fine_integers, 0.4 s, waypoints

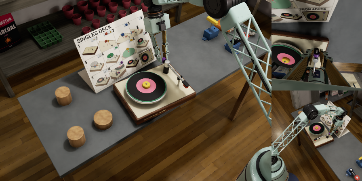R 842 3 139, -41 4 -91, -10 -99 0, 26. Camera 0 806 1207, 52 -38 -76, -58 -81 1
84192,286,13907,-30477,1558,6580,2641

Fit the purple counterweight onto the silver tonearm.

83749,362,13806,-30462,1566,6770,4152
